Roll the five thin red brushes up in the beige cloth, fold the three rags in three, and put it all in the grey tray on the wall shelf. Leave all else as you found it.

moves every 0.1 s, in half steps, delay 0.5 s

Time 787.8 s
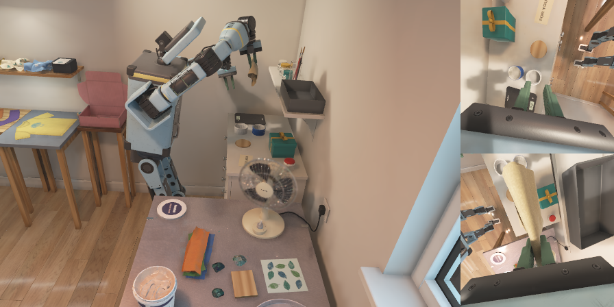C530 R538616669526596499596474496014e482598616 L511674732529594484405530504026e468650806

hold
L500500500
hold
hold
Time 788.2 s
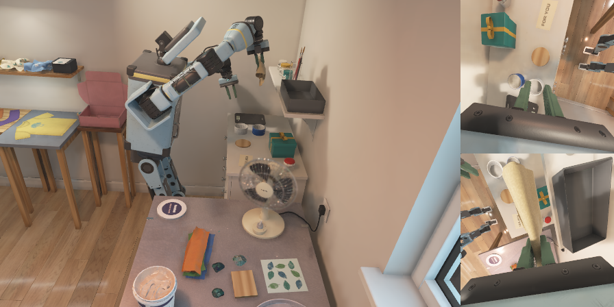C530 R547616670527596499596473496014e482600625 L515683723533593484406534504026e474654801

R502502500
R502502500 L502500500
hold
hold
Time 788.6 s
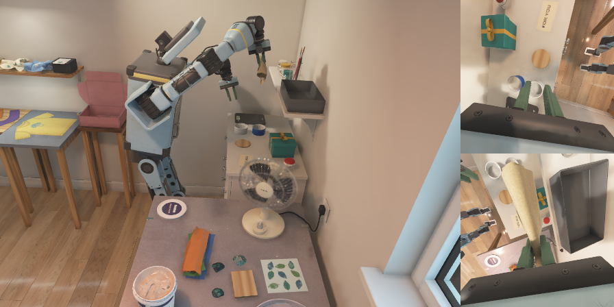C530 R547616670528596499596472496014e482600625 L515683722533593483406534503026e474655801

hold
hold
B501500501
B503501501
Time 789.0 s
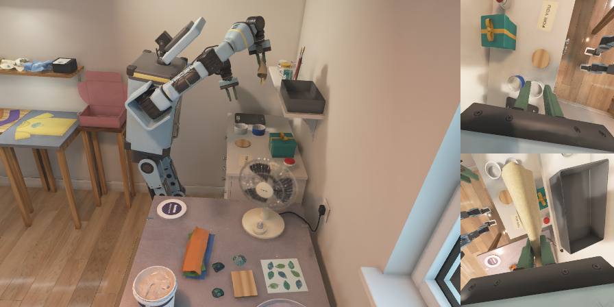C530 R547616671527596499596473496014e483600625 L515683722533593483406534503026e474655801

B505502502
L502502500 B506502502
R502502500 B507502503
B508503503
B509503503
B510503503
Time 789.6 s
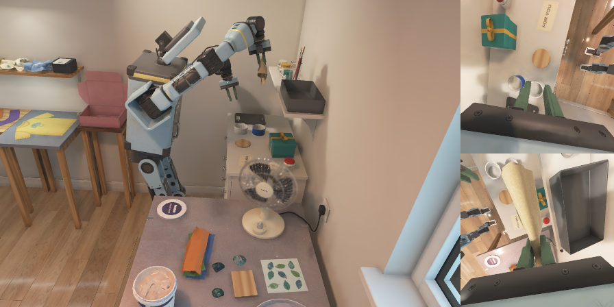C530 R548616671528596499596472497014e484600626 L516683723533593484406534503026e474655801

B510504504
B510504504
B509503504
B508503503
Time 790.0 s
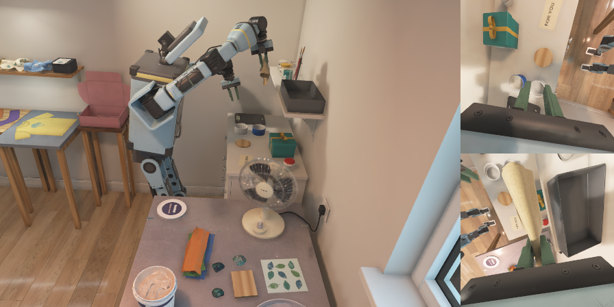C530 R551616673527596499596472497014e488600627 L519683724533593484406534502026e477655803

B508503503
B507502502
B506502502
B505502502
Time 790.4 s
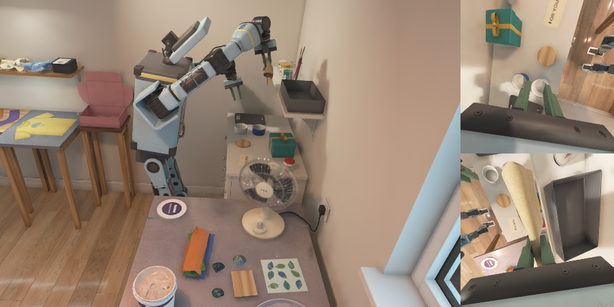C530 R556616676527596500596473498014e493600629 L523684727533593484406534501026e480655805

hold
B501500501
B502500501
B504501501
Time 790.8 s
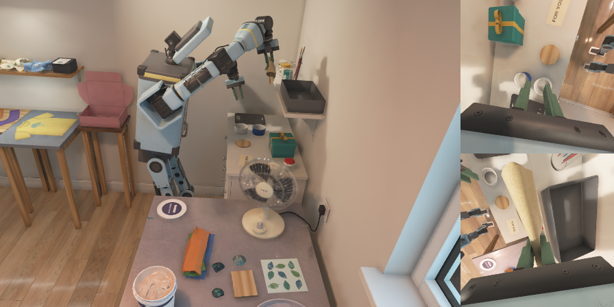C530 R559616678527596500596473499014e496600631 L526684729534593484406534501026e482655806

B506502502
B507503503
B507503503
B505502501
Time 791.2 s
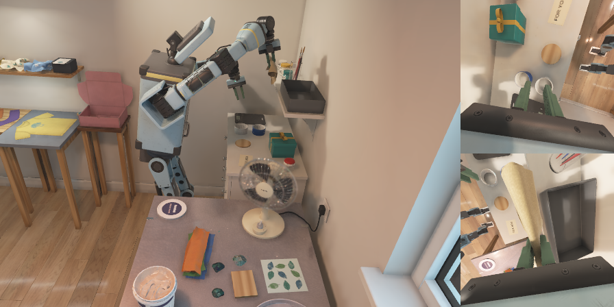C530 R560616679527596500596473500014e497600631 L526684730534593485406534500026e482655807

hold
hold
hold
hold
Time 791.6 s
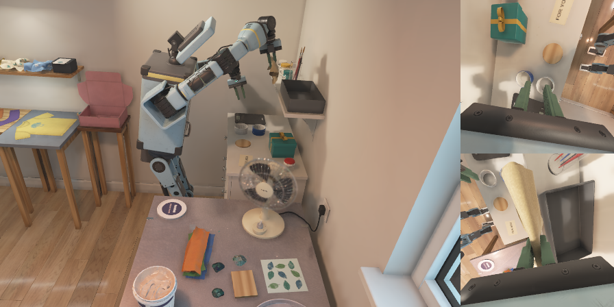C530 R563616681527596500596473500014e500600633 L529684731534593485406534500026e484655808

hold
hold
hold
hold
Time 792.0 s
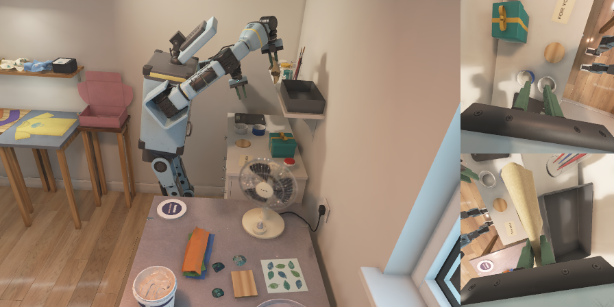C530 R563616681527596500596473500014e501600633 L529683732534593485406534500026e484655809

hold
B501499500
B503498500
B506498500
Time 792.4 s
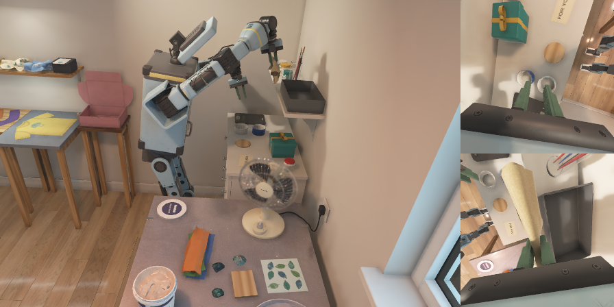C530 R563616681527596500596473500014e501600633 L529684732534593485406534500026e484655809

B508497500
B508496500
B508496500
B509496500
B508496500
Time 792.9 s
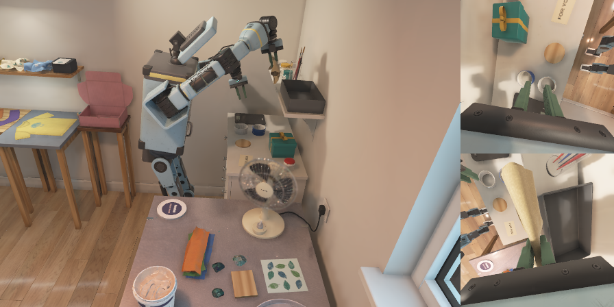C530 R564616681528596500596472500014e502600632 L530683731534593485406534500026e486655808

B507497500
B505498500
B503499500
hold
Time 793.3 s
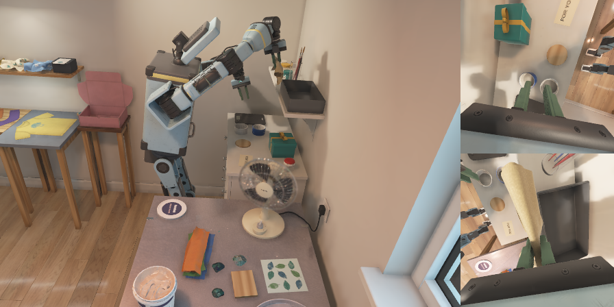C530 R568616679527596500596473500014e506600631 L534683729534593485406534500026e489655806

hold
hold
hold
hold
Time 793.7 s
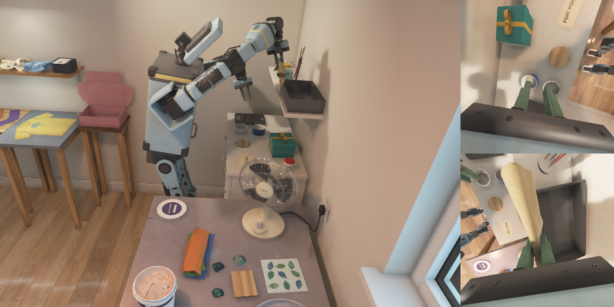C530 R571616678527596500596473500014e508600630 L537684728534593485406534500026e492655805

hold
hold
hold
hold
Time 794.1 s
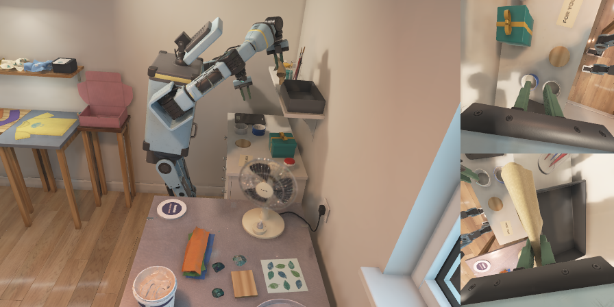C530 R571616678527596500596473500014e508600630 L537684729534593485406534500026e492655805

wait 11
R515506489500500498500
R532512477499500494500
R540518471499500494500
R540516471499500494500
R537516474499502494500
R532518477499502494500
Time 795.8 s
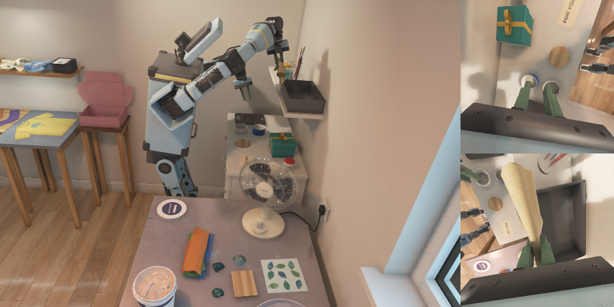C530 R571616678528596500596472500014e508601629 L537684729534593485406534500026e492655805

R530520481
R527522482500500502500
R522526487501500504500
R519528488501500504500
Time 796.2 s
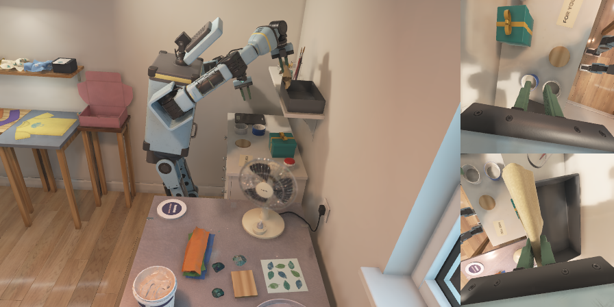C530 R579620672532595500595468500014e511603626 L537684728534593485406534500026e492655805

R519526488499500504500
R517528490499500504500
R512526493501500506500
R509524496501500506500
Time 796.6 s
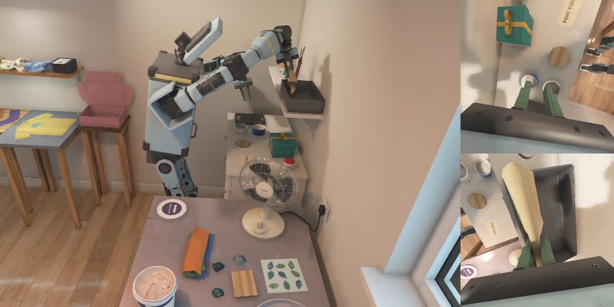C530 R586624668532595500595468499014e513606626 L537683728534593485406534500026e492655805

R506524499501500506500
R504522499499500506500
hold
R500504500500500502500
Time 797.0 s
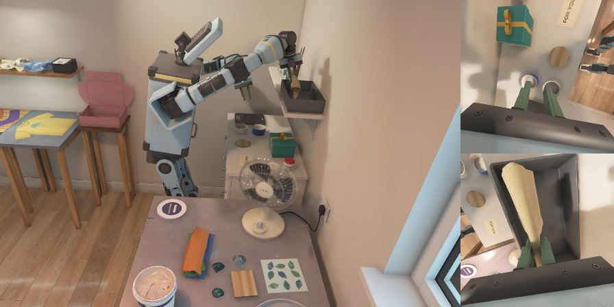C530 R589630666529596500596471499014e515610627 L537684729534593485406534500026e492655805

hold
hold
hold
hold
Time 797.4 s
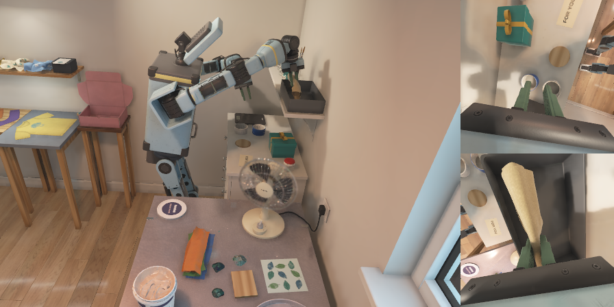C530 R591635665525597500597475500014e516613631 L537684729534593485406534500026e492655805

R502512500501500502500
R502526499501500506500
R502534499500500508500
R500532500501500506500
R498530501499500506500
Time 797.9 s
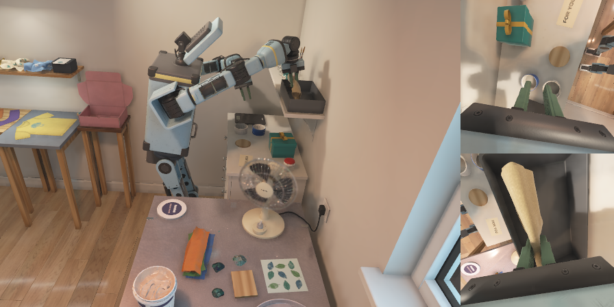C530 R591635665524597500597476500014e516613631 L537684729534593485406534500026e492655805

R498526500501500506500
R500526502501500506500
R500524500501500506500
R498524500501500506500
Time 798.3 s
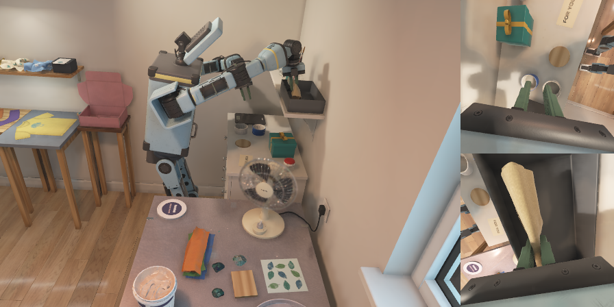C530 R591642665520598500598480500014e517616631 L537684729534593485406534500026e492655805

R498524500501500506500
R498520500499500504500
R500514502
R500512500500500502500
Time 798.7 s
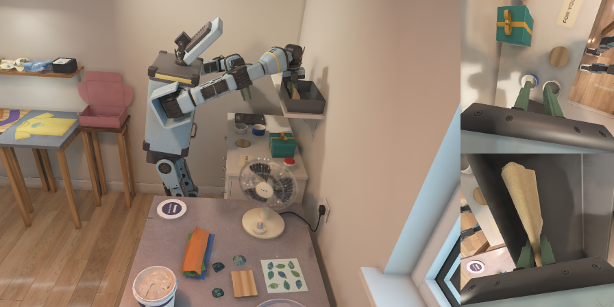C530 R591647665515599500599485499013e518619632 L537684729534593485406534500026e492655805

R498514500
R498514500
R500514500500500502500
R500514500
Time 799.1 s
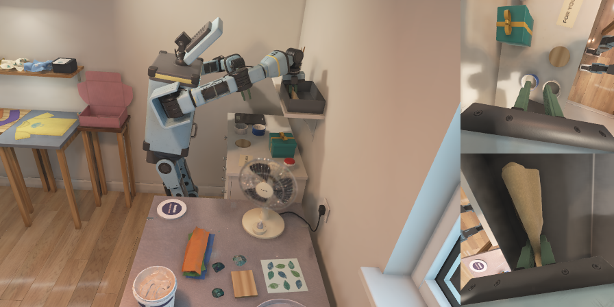C530 R591651665512599500599488500013e519621631 L537684729534593485406534500026e492655805

hold
hold
hold
R502504500500500502516
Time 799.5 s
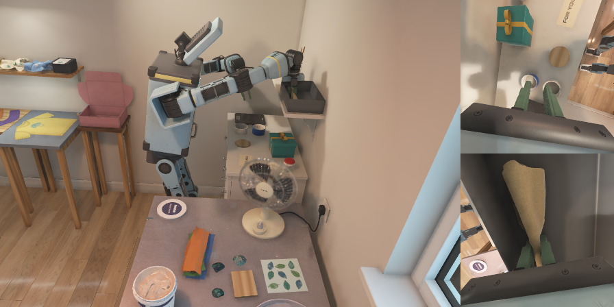C530 R590653665511599500599489499014e520622630 L536683728534593485406534500026e492655805

R502498500
hold
R498492500
hold
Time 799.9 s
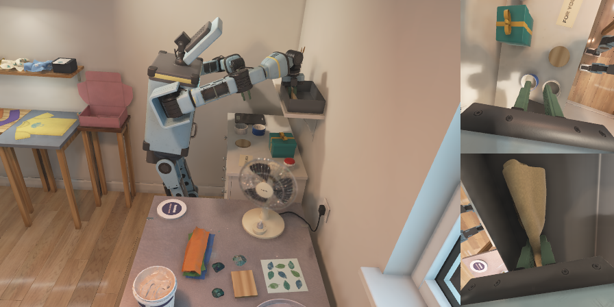C530 R590653665511599500599489499014e520622630 L536684729534593485406534500026e492655805

hold
hold
hold
hold
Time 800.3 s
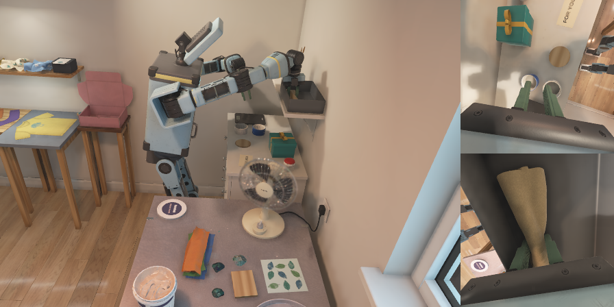C530 R591653665511599500599489499030e519622632 L537683729534593485406534500026e492655805

hold
hold
hold
R504500501500500500514
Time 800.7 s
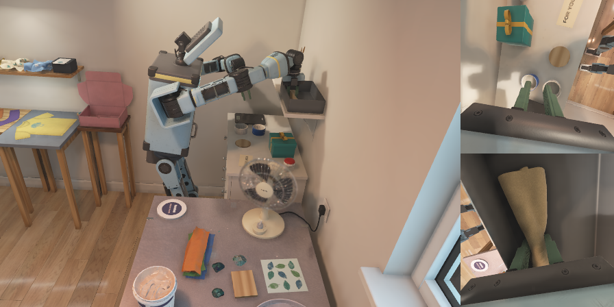C530 R590653665510599500599490499030e519622632 L537683729534593485406534500026e492655805

R506500499500500498500
R506500501
R504496499501500496500
R502486500499498494500
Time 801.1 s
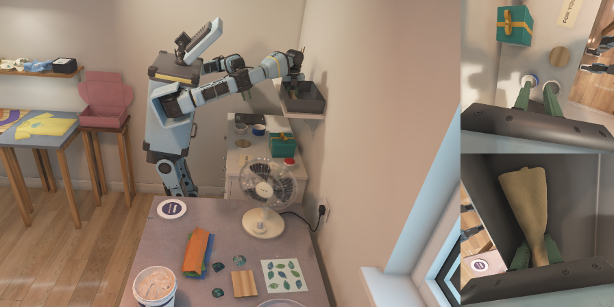C530 R590653665511599500599489499030e519622632 L537683729534593485406534500026e492655805

R503474497500500492500
R500470498500500492500
R500470500500500492500
R498468501500500490500
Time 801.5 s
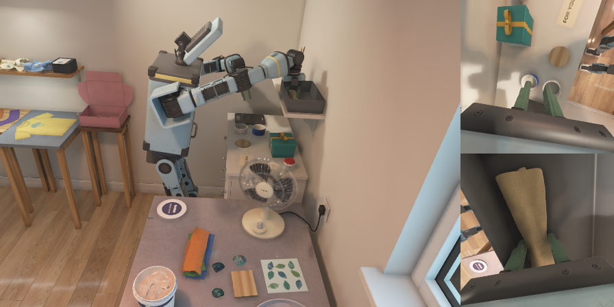C530 R591653666512599500599488499044e519622633 L537684729534593485406534500026e492655805

R498468501500500490500
R496464499500500490500
R496466501500500492500
R496466501500500492500
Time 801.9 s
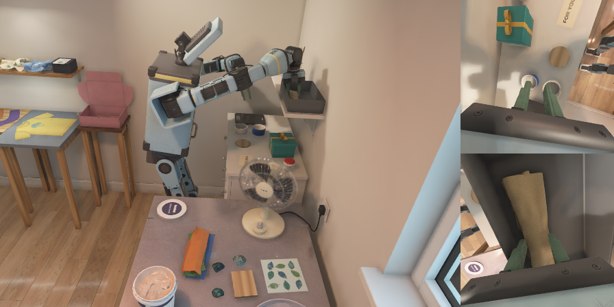C530 R592646665518598500598482500044e519618629 L537683729534593485406534500026e492655805

R495466505500500492500
R488464505500500492500
R480462507499500494500
R473462508499500494500
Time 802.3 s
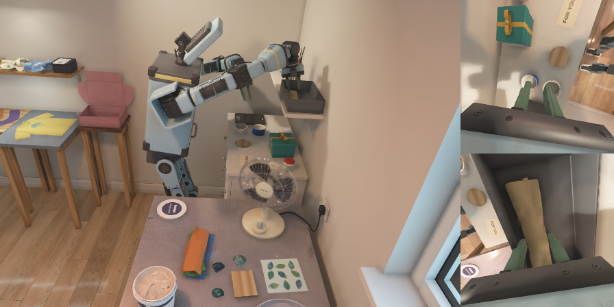C530 R591639665525597500597475500044e517614625 L537683728534593485406534500026e492655805

R473460510499500494500
R475462510499500494500
R477464509501500494500
R484478504
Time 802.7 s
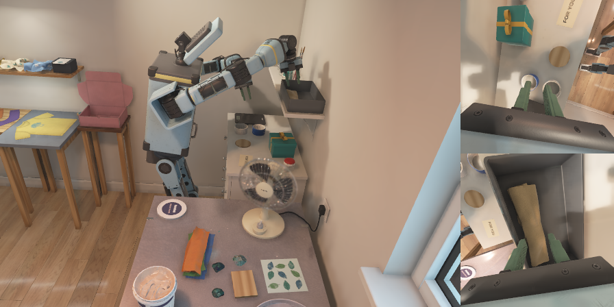C530 R588632666531595500595469500044e515609623 L537684729534593485406534500026e492655805

hold
hold
hold
hold
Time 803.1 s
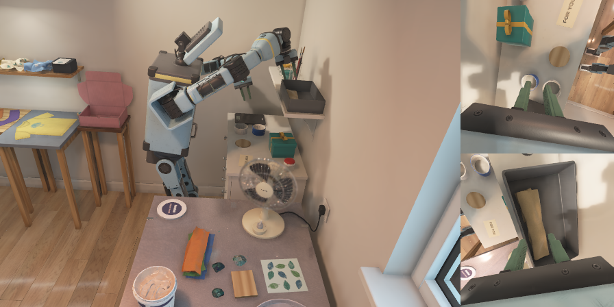C530 R583623668536593500593464500044e512604620 L537684729534593485406534500026e492655805

B494500500
B484499500
B472498500
B462498500
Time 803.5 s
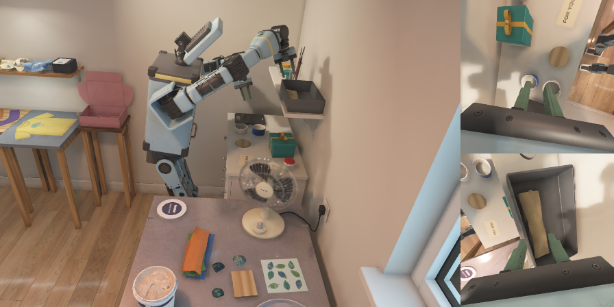C530 R582622668536593500593464499044e512604619 L537684729534593485406534500026e492655805

B452498500
B444497500
B439497499
B435497499
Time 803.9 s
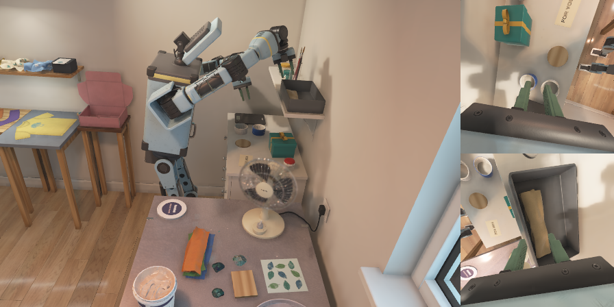C530 R577623668535594500594465499044e506604619 L532684728533593485406534500026e486655805

B433496500
B434496500
B437496500
B441497499
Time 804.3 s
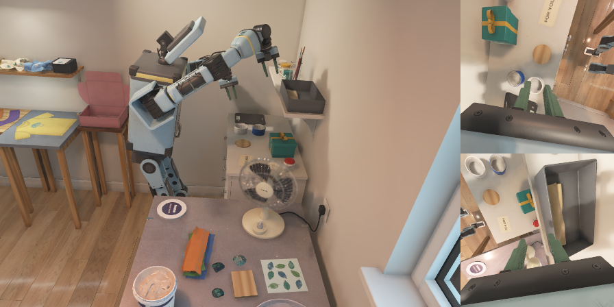C530 R553623666536593500593464499044e483604618 L508684727534593485406534500026e463655803

B447497500
B455498500
B464498500
B474499500
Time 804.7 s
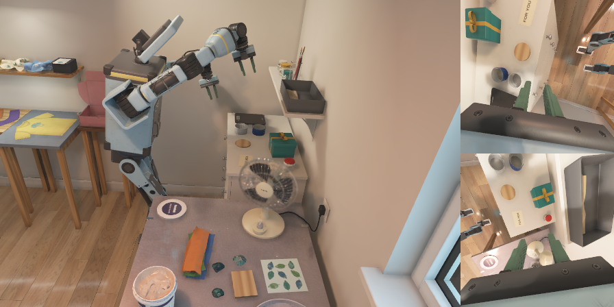C530 R524622664536593500593464499044e455604615 L479683724534593485406534500026e435655801

B486499500
hold
B500498500
B499496500
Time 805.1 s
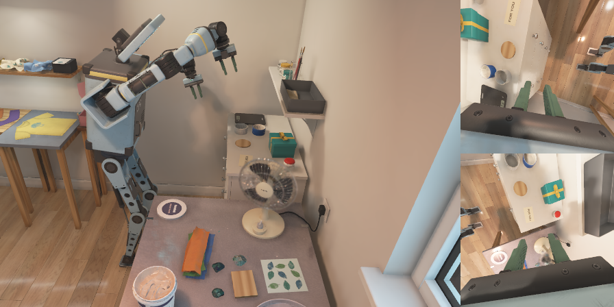C530 R503622663536593500593464499044e434604614 L458683723534593485406534500026e414655800

B496493499
B494491499
B493489500
B492486500
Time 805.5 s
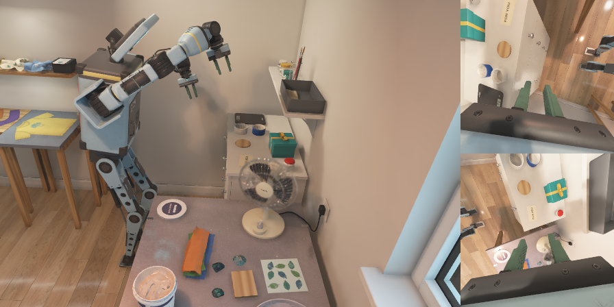C530 R501622662536593500593464499044e431604613 L456684723534593485406534500026e411655799

B491484499
R500500498 B490482499
B489480499
B488478500
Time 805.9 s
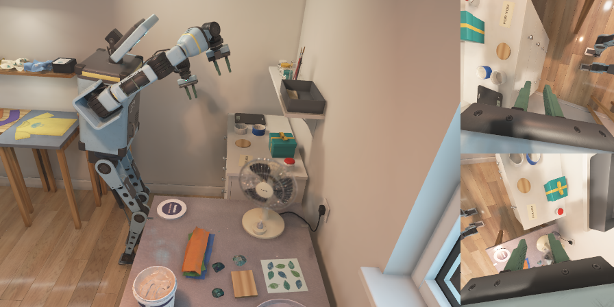C530 R498622658536593500593464499044e429604610 L453683719534593485406534500026e409655796

B487476499
B486474499
B485472499
B484470499
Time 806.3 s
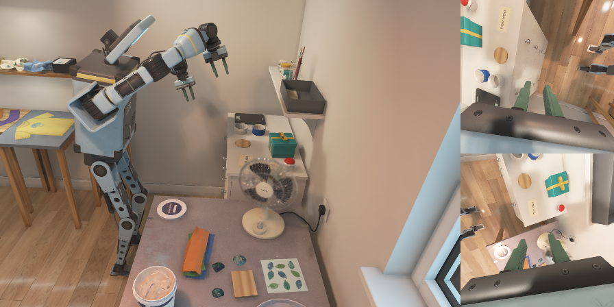C530 R495622650536593500593464499044e425604602 L450684711534593485406534500026e405655788

B483469499
B482467499
B481466499
B480465499
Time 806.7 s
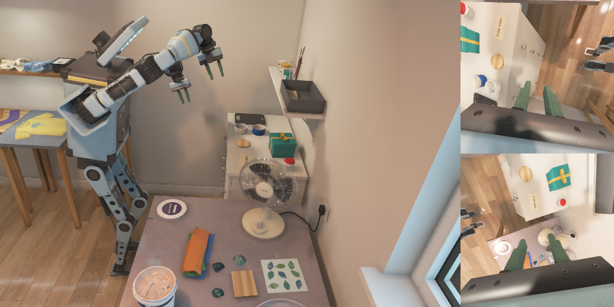C530 R489622639536593500593464499044e419604591 L444684700534593484406534500026e400655777

B480464499
B480463498
B479462498
B479461499
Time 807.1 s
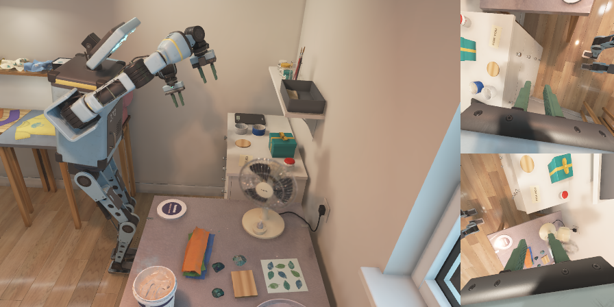C530 R481622625536593500593464498044e411604576 L437684685534593484406534501026e393655762

B478460499
B478459498
B478459498
B478459499
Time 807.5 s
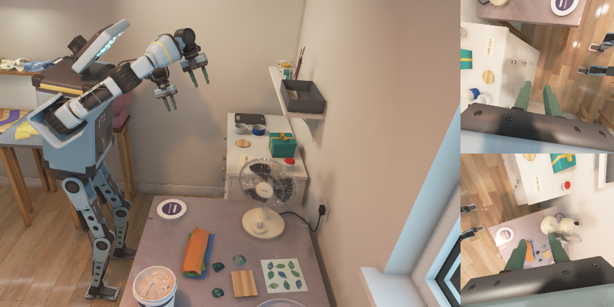C530 R472622608536593499593464498044e402604560 L428684669533593484406534501026e384655746

B478459499
B478460499
B478460498
B478460498
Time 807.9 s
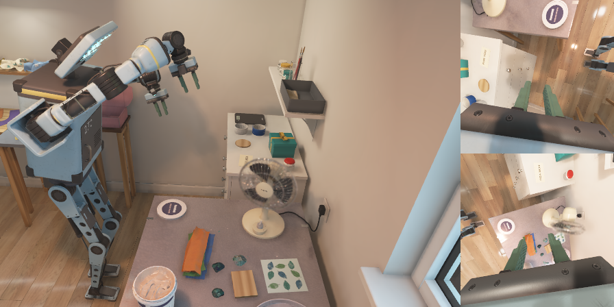C530 R463622590536593499593464498044e392604542 L419683651533593484406534502026e376655729

B478460499
B478461499
B479462499
B480462498
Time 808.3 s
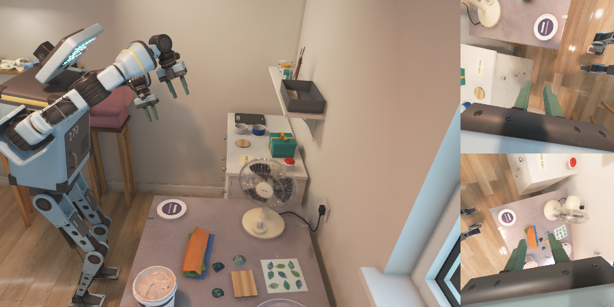C530 R453622572536593499593464497044e382604525 L410684633533593484406534502026e366655711

B480463498
B481465499
B481466499
B482467499
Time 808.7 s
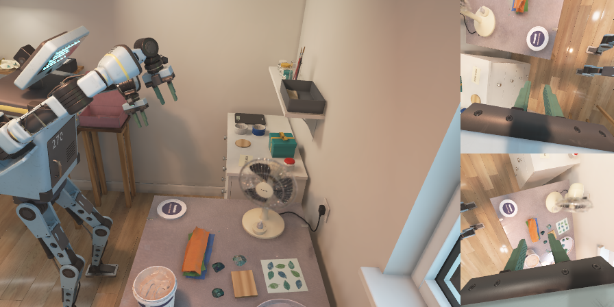C530 R444622554536593499593464497044e373604508 L400683616533593484406534502026e358655694

B483469499
B484471499
B485472499
B486474499
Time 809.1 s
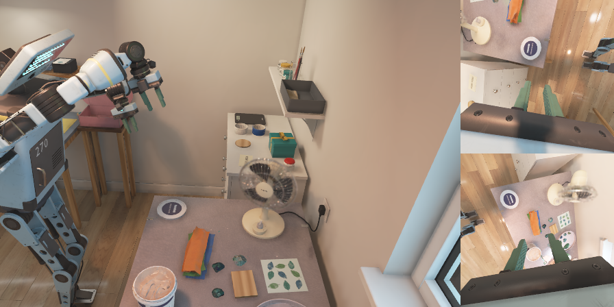C530 R435622538536593499593464496044e364604492 L392683600533593484406534503026e349655678

B487476499
B488478499
B489480499
B490482499
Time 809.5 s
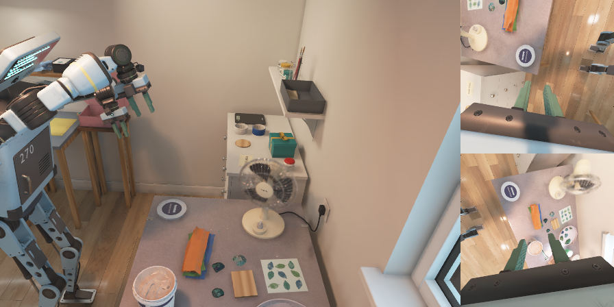C530 R428622525536593499593464496044e356604479 L385684587533593484406534503026e343655665

B491484500
B492486500
B494488500
B495491499
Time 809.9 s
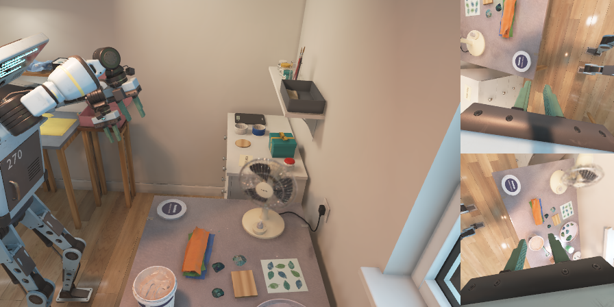C530 R422622515536593499593464496044e351604469 L379683577533593484406534503026e338655656

B497494500
B498496500
hold
hold
